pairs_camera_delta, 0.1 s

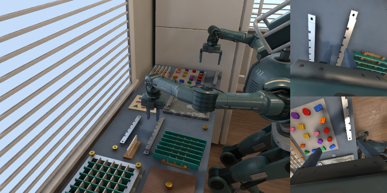R 436 -235 1654, 1 86 51, 94 16 -30, 110. L 40 106 1236, 1 86 50, 94 16 -29, 36. Base. Camera 799, -1 -86 -51

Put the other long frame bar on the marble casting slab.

R: position x=-1 y=+0 z=+1 rotation rx=-0.1 ry=+0.0 rz=-0.2 | L: position x=-1 y=+1 z=+1 rotation rx=+0.0 ry=+0.0 rz=-0.1 | base forward=-24 left=+3 turn_left=+0.0
